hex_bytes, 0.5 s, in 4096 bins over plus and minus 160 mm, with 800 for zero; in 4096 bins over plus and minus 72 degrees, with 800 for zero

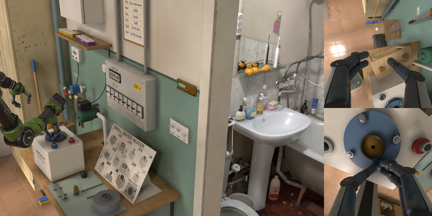R -619 971 1811, 1 100 0, 95 -1 -32, 8, tips 0 -13 145, 12 13 146, -12 12 147. L -866 886 2090, 11 94 33, 91 -22 35, 42, tips 0 30 146, 12 -28 146, -12 -29 147. Base. Camera 1207, 0 40 92, 100 -1 0

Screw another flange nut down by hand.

8058048148047F3951F708007E18038007B48058008147F6800800800800800800AAC800800800800800800800800800800800800
